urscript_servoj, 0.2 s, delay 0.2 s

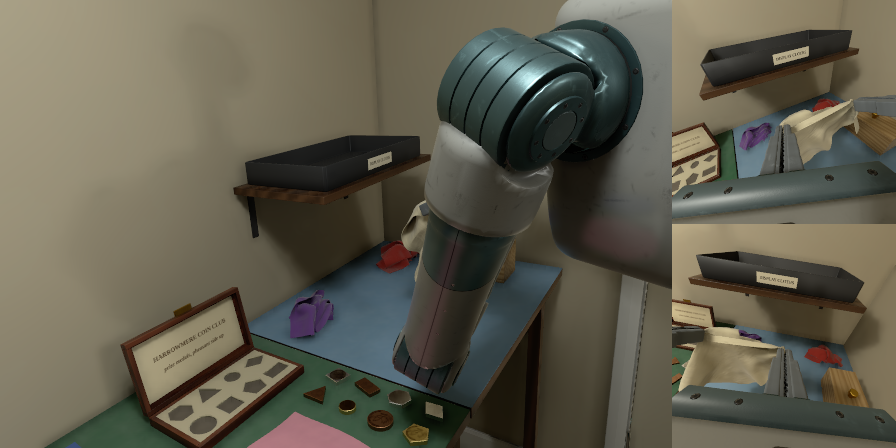R joints 13 30 -11 141 35 -77 12, 574 -176 305, 77 44 -47, 49 -87 -1, 2. L joints 24 -3 -61 135 -40 -114 40, 511 -14 307, 88 7 -46, 8 -100 1, 2. Torso joints 816. Base. Camera -258 605 589, 85 -44 -30, -48 -87 -8
servoj([0.2334, 0.5190, -0.1917, 2.4546, 0.6148, -1.3418, 0.2091]) # right
rq_move(250) # right
servoj([0.4271, -0.0540, -1.0723, 2.3573, -0.7067, -1.9977, 0.7006]) # left
rq_move(250) # left
set_torso([0.816])
set_base([0.000, 0.000, 0.0000])

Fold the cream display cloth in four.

servoj([0.2347, 0.5147, -0.1900, 2.4535, 0.5901, -1.3494, 0.2156]) # right
rq_move(255) # right
servoj([0.4299, -0.0572, -1.0712, 2.3574, -0.7123, -2.0128, 0.6919]) # left
rq_move(255) # left
set_base([0.000, 0.000, 0.0003])
